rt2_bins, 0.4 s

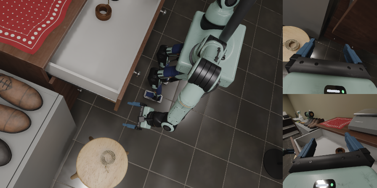R 343 -7 1046, 66 75 -7, 75 -66 4, 94. L 161 531 751, 76 0 -65, 17 -96 21, 94. Camera 203 819 1789, -6 -37 -93, -92 -35 19

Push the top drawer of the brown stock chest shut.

0 128 128 128 128 128 128 0 144 81 169 99 121 107 0
